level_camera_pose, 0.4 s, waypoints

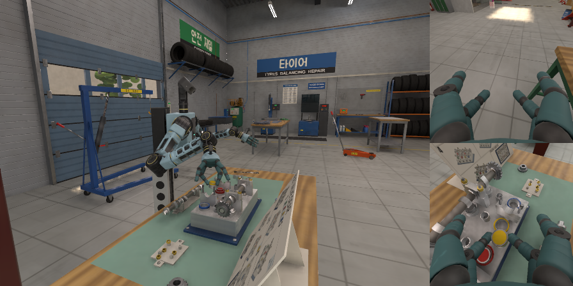R -16 312 883, 7 68 -73, -100 0 -10, 112, tips 19 -66 131, 19 66 131, -19 18 130, -19 -23 134. L 344 319 1795, 87 47 -17, -19 0 -98, 112, tips 19 66 131, 19 -66 131, -19 -28 131, -19 29 131. Base. Camera 463, 0 17 99, 100 1 0
R496578471507568427400500490112t500500500i500500500m500500500r500500500 L586580699587547483481500402112t500500500i500500500m500500500r500500500 B500500500

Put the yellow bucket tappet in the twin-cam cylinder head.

R496580465507573432400500490111m500490497r500513497 Lm500499500
